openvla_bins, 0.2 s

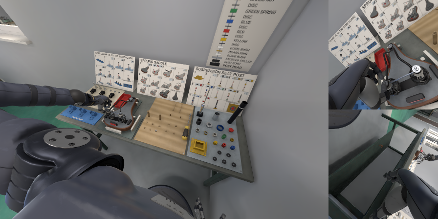R 233 501 553, 52 -41 75, -86 -21 47, 96, tips 15 -12 123, 21 106 124, 4 106 125, -13 107 122, -28 104 102. L -362 0 702, 0 66 75, -19 74 -65, 5, tips 17 -33 107, 18 -61 108, 7 -44 68, -10 -41 60, -22 -40 54. Head 32 49. Camera 1448, 0 -66 -75

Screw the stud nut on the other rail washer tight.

128 128 128 128 128 128 255 128 128 128 128 128 128 128 128 128 128 128 128 128 128 128 127 129 128 128 120 119 12 128 128 128 128 128 128 127 129 128 128 128 132 128 128 127 128 128
